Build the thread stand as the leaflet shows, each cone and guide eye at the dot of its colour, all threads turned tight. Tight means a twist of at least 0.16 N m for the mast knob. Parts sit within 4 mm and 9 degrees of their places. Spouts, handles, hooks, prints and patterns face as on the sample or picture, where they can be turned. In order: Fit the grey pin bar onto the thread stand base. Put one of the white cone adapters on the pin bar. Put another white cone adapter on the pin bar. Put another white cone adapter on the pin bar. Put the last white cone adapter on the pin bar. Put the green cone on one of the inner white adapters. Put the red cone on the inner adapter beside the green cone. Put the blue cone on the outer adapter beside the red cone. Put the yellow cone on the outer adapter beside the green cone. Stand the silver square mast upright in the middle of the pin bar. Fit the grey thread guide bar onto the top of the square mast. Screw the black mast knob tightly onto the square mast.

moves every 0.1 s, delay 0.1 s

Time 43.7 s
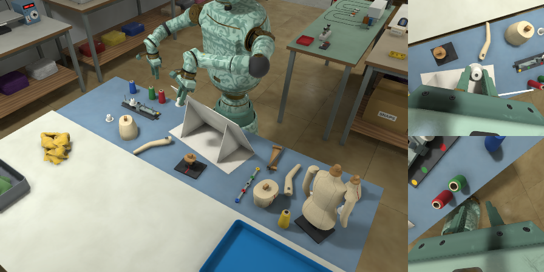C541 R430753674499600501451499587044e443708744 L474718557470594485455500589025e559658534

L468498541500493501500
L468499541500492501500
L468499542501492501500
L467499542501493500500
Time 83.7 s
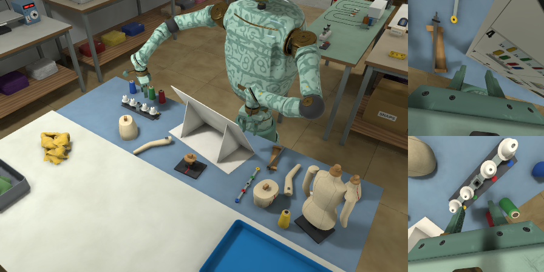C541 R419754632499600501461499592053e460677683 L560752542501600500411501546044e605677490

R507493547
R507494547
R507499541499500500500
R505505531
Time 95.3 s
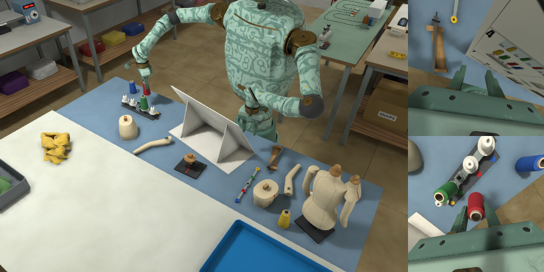C541 R415749641500600500461500592036e461671689 L560752542501600500411501546044e605677490

R462489486
R470497489
R482506494
R492512498
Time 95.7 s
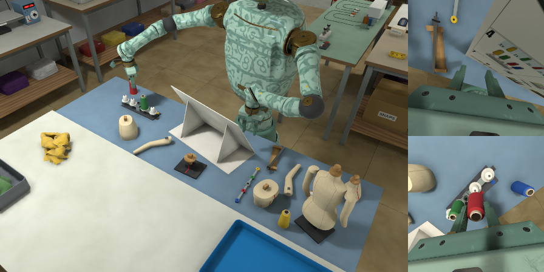C541 R400746635500600500461500592036e457675676 L560752541501600500411501546044e605677490

R498509501
hold
hold
R501500500
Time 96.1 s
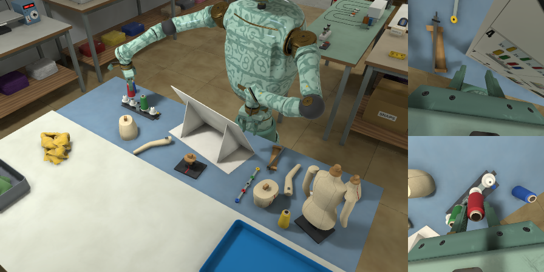C541 R399749635499600500461500592036e457676675 L560752542501600500411501546044e605677490

hold
hold
R500505500
R500512499
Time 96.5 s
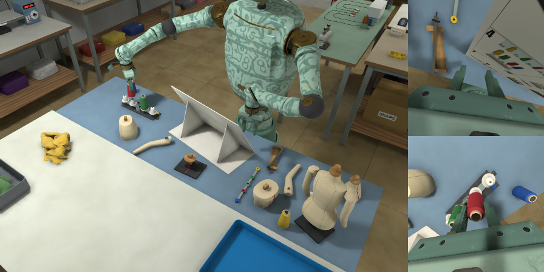C541 R399749635499600500461499592036e457676675 L560752541501600500411501546044e605677490

R501517499
R501519500
R501517501
R500513500
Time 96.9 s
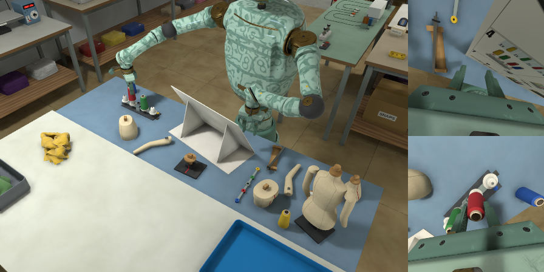C541 R399756635499600500461499592036e457680672 L560752541501600500411501546044e605677490

R500510500
R501508500
R501504500
R500501501
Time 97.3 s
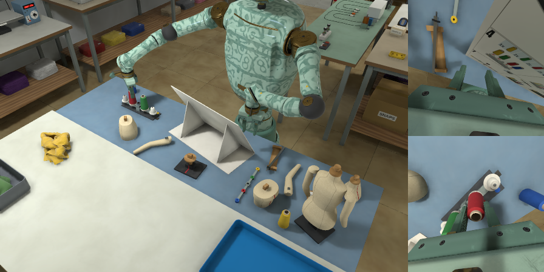C541 R399761635499600500461499592036e458682670 L560752541501600500411501546044e605677490

hold
hold
R500500500501500500518
hold
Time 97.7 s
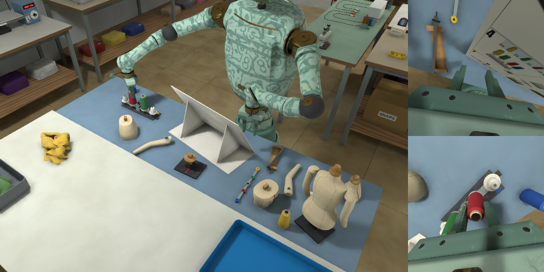C541 R399761635499600500461499592036e458682670 L560752541501600500411501546044e606677490

hold
hold
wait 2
R500489501
R500476501499501501500
